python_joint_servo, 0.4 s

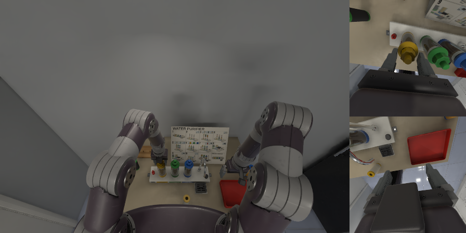R joints 23 26 29 117 0 8 -23, 330 -302 272, 0 0 -100, 0 -100 0, 94. L joints -15 46 28 90 0 16 -166, 434 92 200, -1 0 -100, 0 -100 0, 53. Torso joints 982. Base. Camera 25 -1 1011, 71 1 -70, 1 -100 0
right.servo_j([0.397, 0.456, 0.510, 2.041, -0.003, 0.134, -0.394])
right.gripper.move(0.094)
left.servo_j([-0.254, 0.809, 0.484, 1.568, 0.000, 0.285, -2.891])
left.gripper.move(0.053)
torso.move(0.982)
base.move(0.000, 0.000, 0.000)

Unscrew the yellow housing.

right.servo_j([0.396, 0.457, 0.510, 2.041, -0.004, 0.135, -0.391])
left.servo_j([-0.253, 0.811, 0.482, 1.565, -0.002, 0.290, -2.890])
left.gripper.move(0.005)
